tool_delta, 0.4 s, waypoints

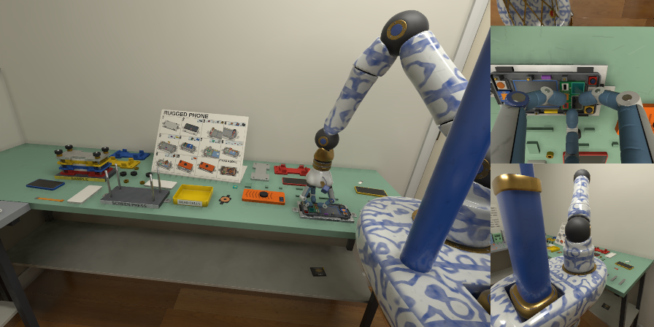R 273 473 745, 0 100 1, -82 0 57, 21, tips 0 -18 133, 16 10 133, -16 9 133. Base. Camera 504, 2 40 92, 100 -5 0

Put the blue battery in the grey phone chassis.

R500500476500500500499t500500500i500500500m499500500 B500500500
